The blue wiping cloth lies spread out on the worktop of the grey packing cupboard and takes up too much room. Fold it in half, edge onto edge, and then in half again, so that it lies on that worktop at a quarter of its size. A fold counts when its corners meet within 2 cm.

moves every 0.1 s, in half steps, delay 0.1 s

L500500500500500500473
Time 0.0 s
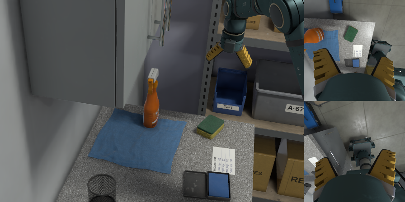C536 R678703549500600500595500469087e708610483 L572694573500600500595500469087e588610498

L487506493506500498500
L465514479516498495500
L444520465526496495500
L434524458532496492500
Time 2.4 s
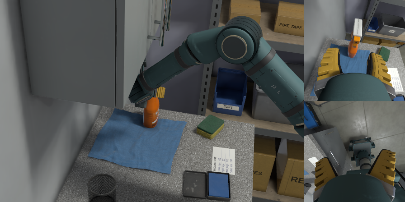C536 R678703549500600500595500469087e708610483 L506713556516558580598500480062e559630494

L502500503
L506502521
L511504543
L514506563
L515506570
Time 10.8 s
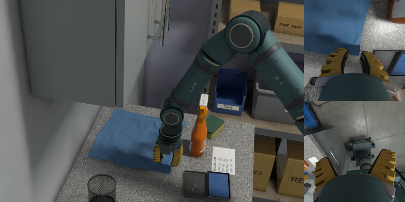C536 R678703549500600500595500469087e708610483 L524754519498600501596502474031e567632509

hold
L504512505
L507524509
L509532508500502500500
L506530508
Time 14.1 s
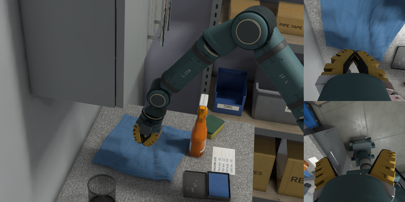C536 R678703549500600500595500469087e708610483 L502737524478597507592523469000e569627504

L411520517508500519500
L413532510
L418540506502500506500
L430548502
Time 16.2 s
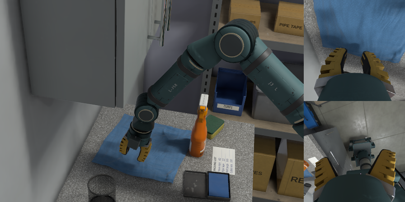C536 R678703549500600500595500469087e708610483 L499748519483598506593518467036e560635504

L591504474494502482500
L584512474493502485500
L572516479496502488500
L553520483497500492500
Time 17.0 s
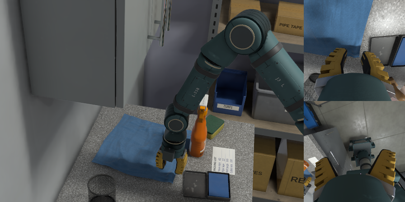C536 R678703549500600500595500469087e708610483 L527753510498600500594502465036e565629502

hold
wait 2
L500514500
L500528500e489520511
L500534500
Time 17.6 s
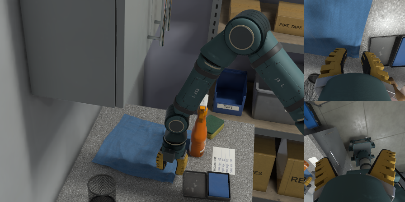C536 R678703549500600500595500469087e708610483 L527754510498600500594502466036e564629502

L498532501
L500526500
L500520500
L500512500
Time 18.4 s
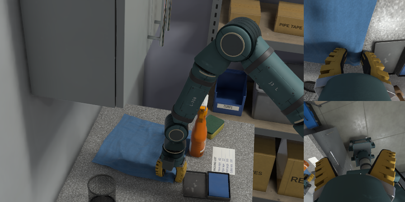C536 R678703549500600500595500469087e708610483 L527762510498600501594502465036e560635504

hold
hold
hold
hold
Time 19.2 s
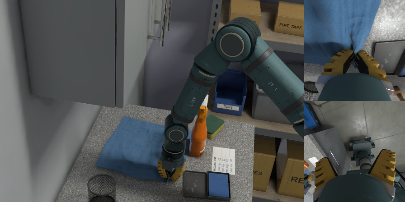C536 R678703549500600500595500469087e708610483 L527762510498600501594502465001e560635504

hold
L498484501500496497500
L495464504500494497500
L487444510501494502500
L481436518501494507500
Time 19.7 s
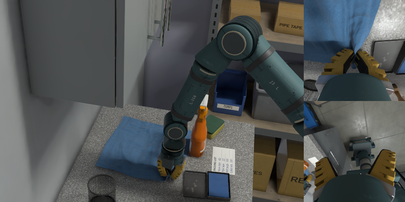C536 R678703549500600500595500469087e708610483 L526759511499600501595501468001e562633504

L465432527503496513500
L452436533505498516500
L439446536506500518500
L430458537506500521500
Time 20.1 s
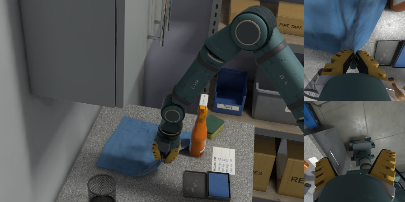C536 R678703549500600500595500469087e708610483 L520745516491600503595510470001e569626502

L423474535506500521500
L416484533506500521500
L412500524506500521500
L414514517506500518500
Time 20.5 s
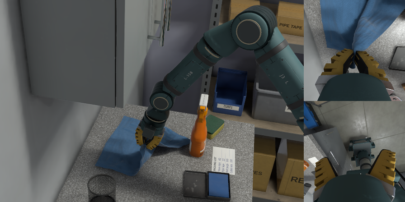C536 R678703549500600500595500469087e708610483 L504739523477597507593524471001e568627504

L418528509506500513500e457552511
L421538504
L432544501501500504500
L449544497
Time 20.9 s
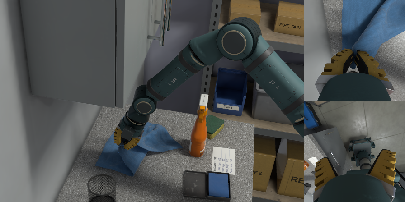C536 R678703549500600500595500469087e708610483 L487744525468594510590533472001e560637506

L466538496
L480526498
L489516499
hold
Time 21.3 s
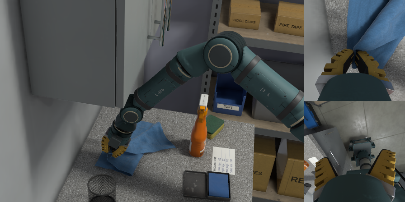C536 R678703549500600500595500469087e708610483 L479751525467594510590534472001e554646506

L499504498
hold
hold
hold
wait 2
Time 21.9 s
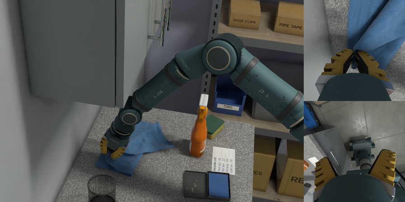C536 R678703549500600500595500469087e708610483 L478752525467594510590534472001e553647506

hold
hold
hold
hold
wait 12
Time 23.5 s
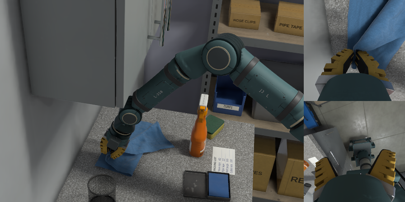C536 R678703549500600500595500469087e708610483 L478752525467594510590534472001e553647506

hold
hold
hold
hold
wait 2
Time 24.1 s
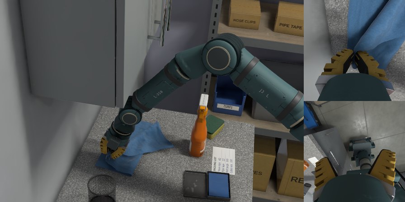C536 R678703549500600500595500469087e708610483 L478752525467594510590534472001e553647506

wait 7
L492514499
L483530495500498500500
L481534495
L485528497500498500525
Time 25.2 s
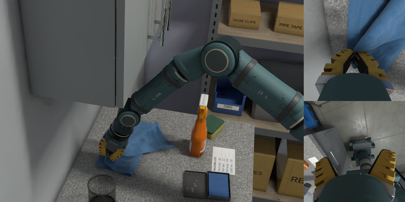C536 R678703549500600500595500469087e708610483 L476755524467594510590534473001e551650506

L492514496
hold
hold
hold
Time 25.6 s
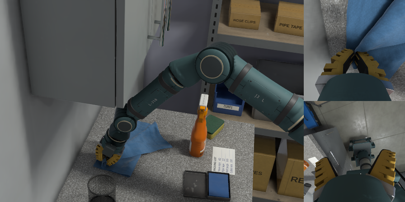C536 R678703549500600500595500469087e708610483 L474759523467594510590534473001e550654506

hold
L498500501
L490498503
L482496506
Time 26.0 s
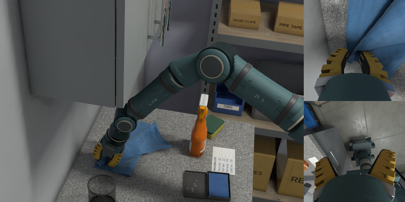C536 R678703549500600500595500469087e708610483 L474759524467594510590534473027e550654506

L481494505
L482492506
L478494505
L475500507
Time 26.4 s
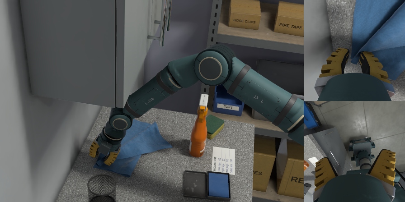C536 R678703549500600500595500469087e708610483 L471757525467594510590534473027e549656507

L471510508
L472514510
L481498505
L496478501
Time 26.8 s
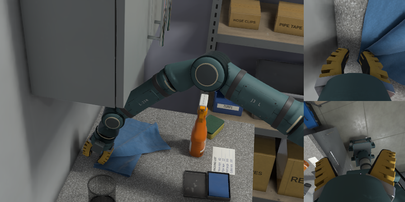C536 R678703549500600500595500469087e708610483 L465759527467594509590534473027e547662507

L506462498
L513460497
L510468497
L508480497
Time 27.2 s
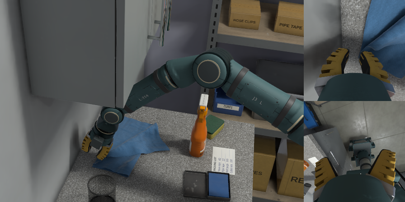C536 R678703549500600500595500469087e708610483 L465753526467594510590535473027e548657506

L506488498
hold
hold
hold
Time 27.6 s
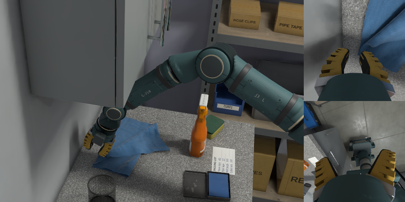C536 R678703549500600500595500469087e708610483 L467750526467594510590534473027e550654506

L523500510499502496503
L552498520497504492500
L578494530496506488500
L589494532494508487500
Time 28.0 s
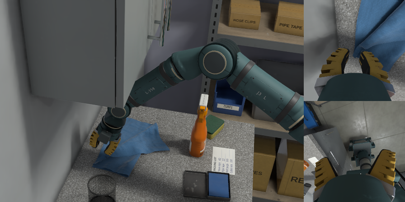C536 R678703549500600500595500469087e708610483 L474749529470595509591531471027e551652507

L593494534493508485500e542464528
L595496537495508484500e544466529
L595496537495508484500e541468523
L594496535493508485500
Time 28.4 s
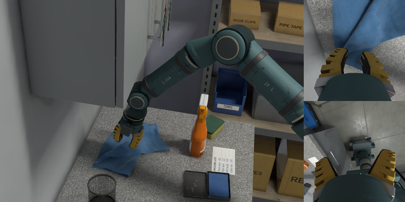C536 R678703549500600500595500469087e708610483 L493748536481598507591520465032e560644512

L597498536493508485500
L593498534493506485500
L592508529493506485500
L582518520494506487500
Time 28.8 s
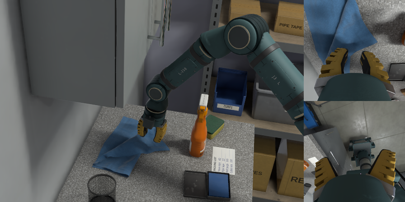C536 R678703549500600500595500469087e708610483 L513748543492600503591509459032e568638516

L560524508497506490500
L540526502499504493500
L520518499499502496500
L507508499
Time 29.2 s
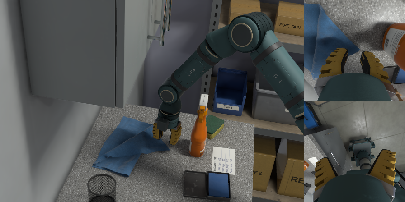C536 R678703549500600500595500469087e708610483 L524753545498600501590502456032e571637519

L502502499
hold
hold
hold
L500514497
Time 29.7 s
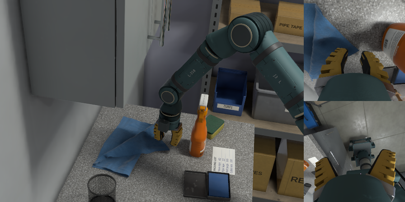C536 R678703549500600500595500469087e708610483 L525753544499600501590502456032e571638519

L499528496
L498536494
L496532495
L499528496
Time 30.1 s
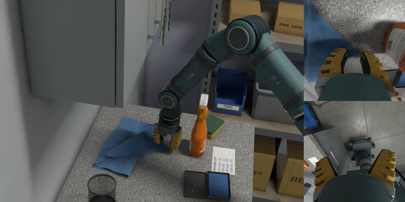C536 R678703549500600500595500469087e708610483 L525758544499600501590502456032e569641520

L502520499
L500512500
hold
L500506500500500500467
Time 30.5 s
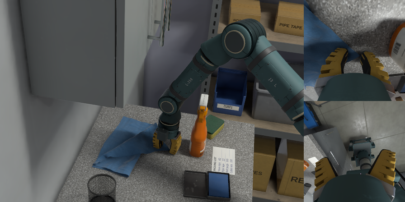C536 R678703549500600500595500469087e708610483 L524762543498600501590502456032e568643521

hold
hold
hold
hold
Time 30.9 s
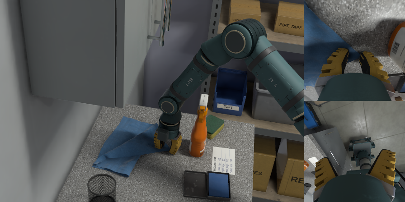C536 R678703549500600500595500469087e708610483 L525762543499600501590501456019e568643521

hold
hold
hold
hold
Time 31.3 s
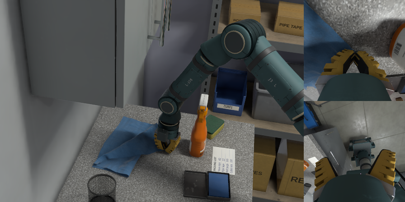C536 R678703549500600500595500469087e708610483 L524762543498600501590502456000e568644521

L500492500
L500480500
L498472501
L497470502
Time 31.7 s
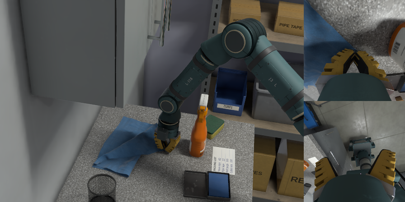C536 R678703549500600500595500469087e708610483 L524760543498600501590502456000e568642520

L497476502
L498484501
L498492501
hold
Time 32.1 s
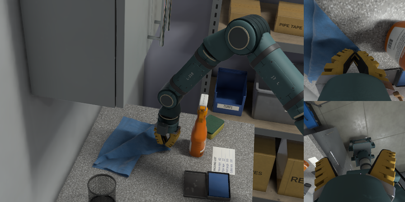C536 R678703549500600500595500469087e708610483 L524756544498600501590502456000e569639519

hold
hold
L500500500500500500533
hold
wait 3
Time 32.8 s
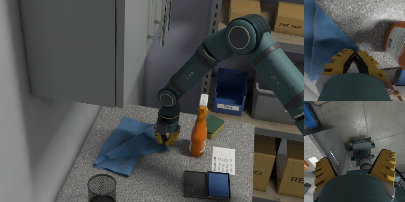C536 R678703549500600500595500469087e708610483 L524755544498600501590502456002e570639519

hold
hold
hold
L502506499
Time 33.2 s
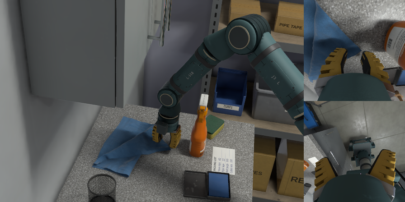C536 R678703549500600500595500469087e708610483 L524755544498600501590502456035e570639519

L503516498
L505526496499500498500
L503528498
L504526499
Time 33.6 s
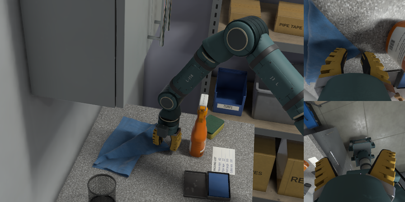C536 R678703549500600500595500469087e708610483 L524759543499600501590501456035e569641520

L503520500
L500512500
L500506500
L500506500
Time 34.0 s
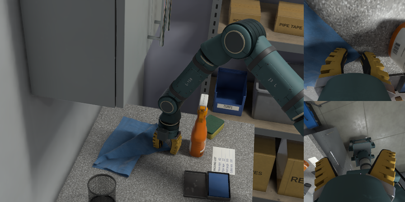C536 R678703549500600500595500469087e708610483 L525762543499600501590502456035e568643521

hold
L500506500499500498464
hold
hold
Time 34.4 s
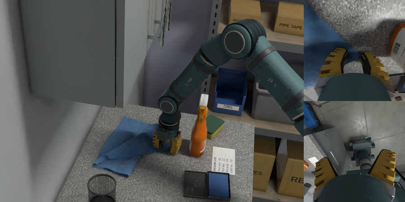C536 R678703549500600500595500469087e708610483 L525762543499600501590501456035e568643521

L502506499500500500500
hold
hold
hold
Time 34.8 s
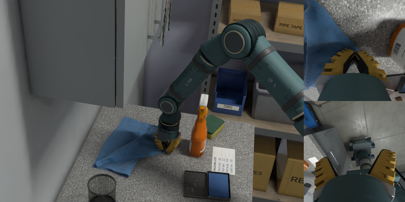C536 R678703549500600500595500469087e708610483 L525762543499600501590501456000e567643521

hold
hold
L498492501
L495482504
L492472506e513486500
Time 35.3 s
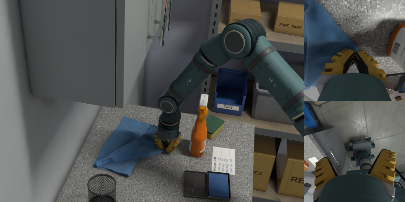C536 R678703549500600500595500469087e708610483 L524761543499600501590501456000e568643520

L493468508
L493472508
L493480508
L495492504
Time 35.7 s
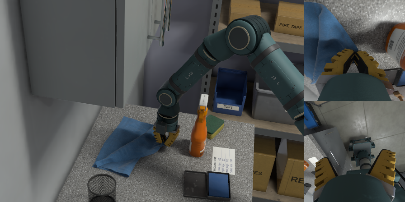C536 R678703549500600500595500469087e708610483 L523755545499600501590501456000e570640520

hold
hold
L491490505502504503500
L482478512505510506500
L471470521510516510500
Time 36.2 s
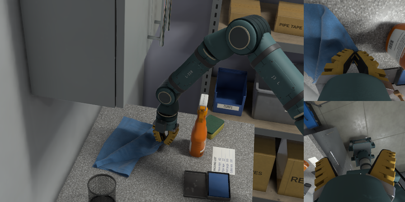C536 R678703549500600500595500469087e708610483 L522754546498600501589502455000e570640520

L464470529511520511500
L456474538514522514500
L452478546514524517500
L449486548514524517500
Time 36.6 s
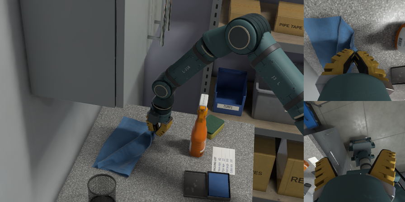C536 R678703549500600500595500469087e708610483 L515748551491599509582513444000e568638517

L448492551515524516500
L448500551515524516500
L450508553515526516500
L451516554515526516500
